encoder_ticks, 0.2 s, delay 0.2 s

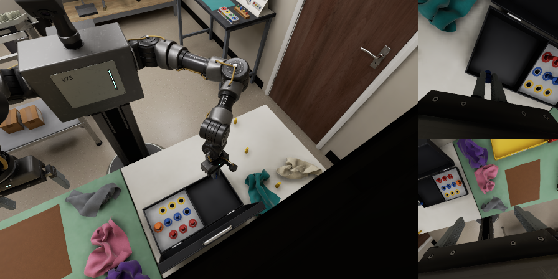R joints 143 8 -133 79 -73 57 148, 547 -175 1303, 0 0 -100, 0 -100 0, 110. L joints 98 41 -108 96 -73 -3 159, 566 331 967, 13 3 -99, 25 -97 0, 13. Torso joints 787. Base. Camera 880 98 1835, -47 28 -84, 45 89 5
3679,2141,540,2941,1213,2701,3733,110,3158,2517,817,3144,1212,2011,3858,13,787,0,0,2048

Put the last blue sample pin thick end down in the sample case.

3679,2142,541,2942,1213,2700,3734,110,3146,2355,817,3028,1226,2044,3838,10,788,0,0,2048
